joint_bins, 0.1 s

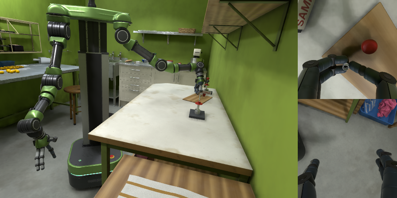R joints 10 24 45 13 -95 -6, 563 -246 586, 29 20 -94, 95 -21 24, 126, tips 0 -75 146, 12 74 147, -12 74 147. L joints 82 52 44 38 -96 92, 237 869 870, -4 1 -100, 98 -18 -4, 2, tips 0 11 130, 12 -8 131, -12 -7 132. Torso joints 557. Base. Camera 1463 39 1236, -91 28 -30, 28 96 7

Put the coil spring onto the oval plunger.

128 128 128 128 128 128 255 128 128 128 128 128 128 128 128 128 128 128 128 128 128 128 0 128 128 128 128 128 128 128 128 128 128 128 128 128
